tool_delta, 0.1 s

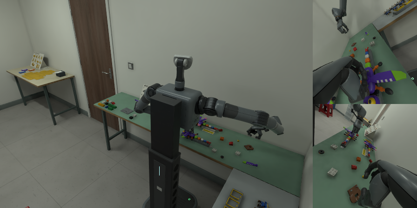R 787 961 1261, 0 100 0, -61 0 79, 14, tips 17 25 107, 26 67 109, 6 44 75, -13 41 67. L 296 1039 1446, 2 100 -1, -94 2 33, 0, tips 17 -36 108, 24 -50 108, 6 -44 75, -13 -40 67. Base. Camera 1889, 0 46 89, 100 0 0

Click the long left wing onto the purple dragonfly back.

R499500501500500500500t500499500i500500501m500500500r500500500 L500501507499500500500t501497498i500503499m500500497r500500498 B500500500
